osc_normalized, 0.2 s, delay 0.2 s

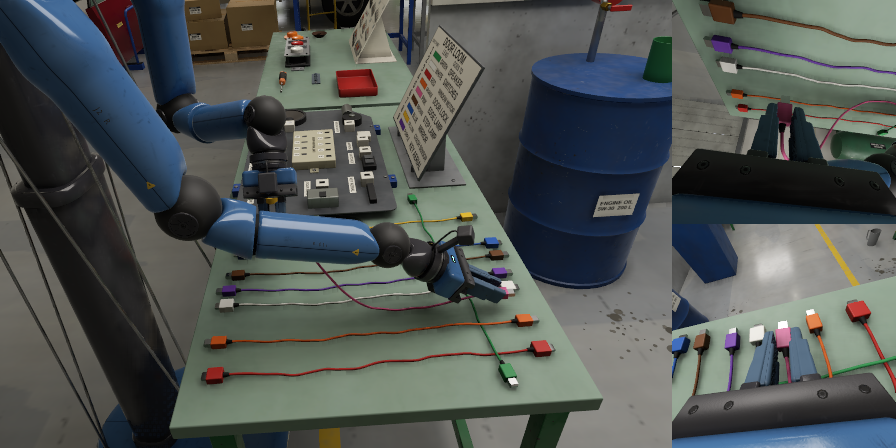R 695 -130 45, 86 8 -50, 7 -100 -4, 18. L 299 -74 122, 7 -56 -83, 100 10 2, 18. Base. Camera 470 -781 634, -7 82 -56, 100 5 -4

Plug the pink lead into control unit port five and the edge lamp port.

[0.024, -0.037, 0.048, 0.181, 0.158, -0.180, 1.00, 0.111, 0.002, 0.008, 0.086, -0.072, -0.033, 1.00, 0.000, 0.000, 0.000]
